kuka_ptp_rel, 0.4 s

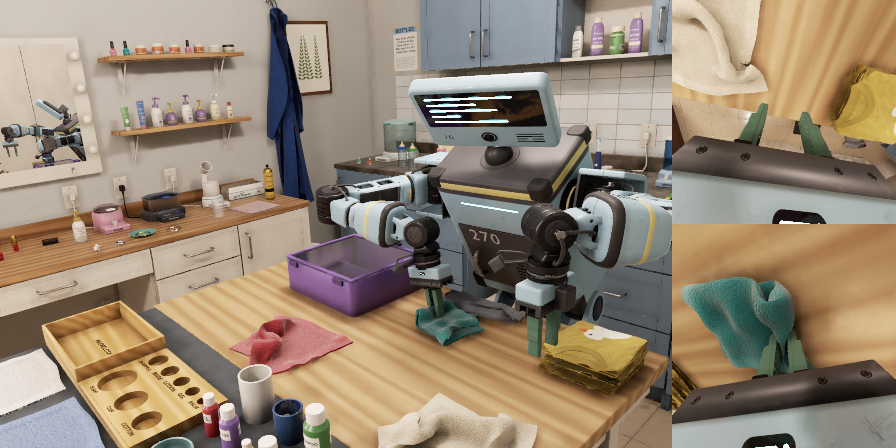R joints 119 27 -98 129 -100 72 -72, 351 -28 23, 2 22 -97, -10 -97 -22, 11. L joints 134 58 -94 97 98 -96 -52, 526 353 148, 1 0 -100, -100 1 -1, 44. Torso joints 362. Base. Camera 1304 771 619, -61 -75 -27, -76 64 -7

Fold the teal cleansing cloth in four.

R: PTP_REL {A1 2.40, A2 -2.16, A3 2.09, A4 -1.09, A5 3.98, A6 2.60, A7 0.22}
R: GRIP(5.9)
L: PTP_REL {A1 0.01, A2 0.09, A3 0.01, A4 0.08, A5 0.00, A6 0.01, A7 -0.01}
